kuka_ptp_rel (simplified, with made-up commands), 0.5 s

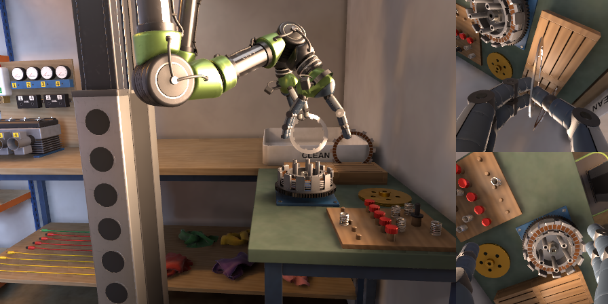R joints -40 -6 116 -38 -91 -130, 403 -52 1043, 0 -11 -99, -94 34 -4, 126, tips 0 -75 146, 12 74 147, -12 74 147. L joints 1 -19 131 -19 -102 -76, 395 218 1059, 36 -33 -87, -19 89 -41, 0, tips 0 7 144, 12 -6 146, -12 -6 146. Torso joints 810. Base. Camera 296 -873 1167, -13 97 -20, 99 12 -3

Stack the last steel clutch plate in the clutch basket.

L: PTP_REL {A1 -0.49, A2 -10.51, A3 3.13, A4 13.21, A5 12.23, A6 16.54}
